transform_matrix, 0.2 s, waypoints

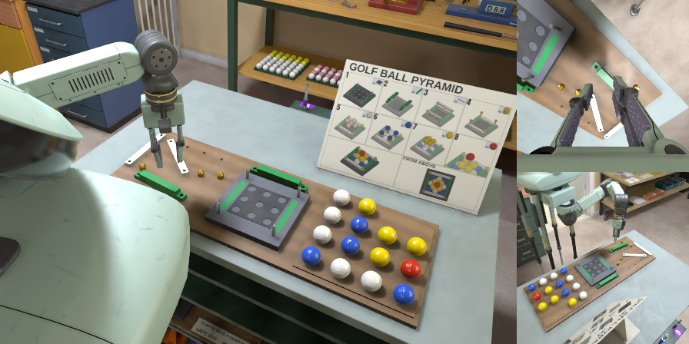R 623 41 136, 0 0 -100, -44 90 0, 33. Base. Camera -50 -296 703, 75 14 -64, 22 -98 4
matrix: -0.899 -0.438 -0.002 0.623 -0.438 0.899 -0.001 0.041 0.002 0.000 -1.000 0.136; gripper: 0.033
base: 0.000 0.000 0.000

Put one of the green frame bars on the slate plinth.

matrix: -0.819 -0.573 -0.002 0.624 -0.573 0.819 -0.001 0.046 0.002 0.000 -1.000 0.128
